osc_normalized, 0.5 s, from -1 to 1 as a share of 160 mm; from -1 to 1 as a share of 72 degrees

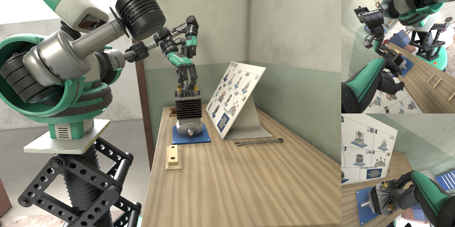R 419 101 213, 0 0 -100, 68 -73 0, 27, tips 14 26 124, 24 68 125, 6 67 125, -10 40 65, -22 40 58. L 442 346 282, 0 -1 -100, 34 94 -1, 20, tips 15 -30 124, 24 -65 126, 7 -64 125, -10 -40 66, -21 -39 59. Base. Camera 374 -680 347, -4 95 -30, 100 1 -9

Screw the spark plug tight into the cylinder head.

[0.004, -0.014, 0.000, 0.001, -0.002, 0.828, 0.45, 0.000, 0.000, 0.000, 0.000, 0.000, 0.000, 0.000, 0.000, 0.000, 0.000, 0.000, 0.000, 0.000, 0.000, 0.000, 0.000, 0.000, 0.000, 0.000, 0.000, 0.000, 0.58, 0.000, 0.000, 0.000, 0.000, 0.000, 0.000, 0.000, 0.000, 0.000, 0.000, 0.000, 0.000, 0.000, 0.000, 0.000, 0.000, 0.000, 0.000]
